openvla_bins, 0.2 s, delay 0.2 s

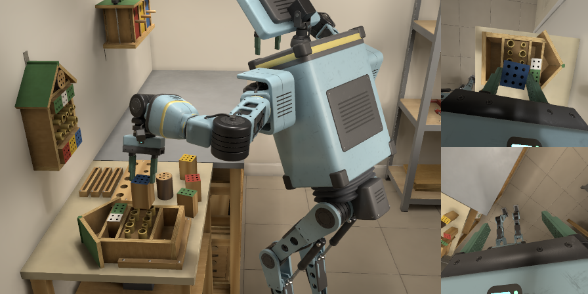R 195 -404 1890, 1 89 45, 73 -31 61, 110. L -226 90 1324, -7 99 11, -98 -9 18, 50. Base. Camera 1665, -1 -89 -45

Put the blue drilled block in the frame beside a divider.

128 128 128 128 128 128 255 141 133 136 128 122 126 93 128 128 128
